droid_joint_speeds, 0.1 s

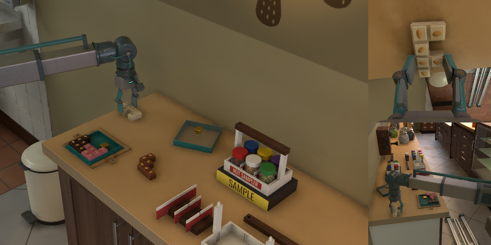R joints -66 93 161 161 0 -93 72, 368 712 28, 0 0 -100, -10 -99 0, 47. Torso joints 599. Base. Camera 1672 -304 1023, -59 60 -54, 70 71 2

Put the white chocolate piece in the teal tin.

[0.00, 0.06, 0.001, 0.001, 0.00, -0.05, 0.00, 0.58, 0.000, 0.000, 0.000, 0.00]
